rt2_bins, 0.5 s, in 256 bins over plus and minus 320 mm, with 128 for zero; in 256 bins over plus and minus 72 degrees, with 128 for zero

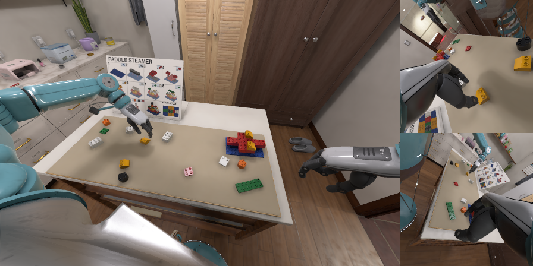R 399 -157 182, 0 0 -100, 17 99 0, 27, tips 15 18 124, 15 76 126, 6 44 74. L 397 434 67, 1 0 -100, -9 100 0, 27, tips 15 -18 125, 16 -76 126, 6 -43 74. Base. Head 27 47. Camera 150 36 496, 61 31 -73, 45 -89 0

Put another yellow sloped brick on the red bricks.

0 128 128 128 128 128 128 184 128 128 128 128 128 128 128 128 128 126 131 125 128 128 125 184 128 128 128 128 128 128 128 128 128 128 128 128 128 128
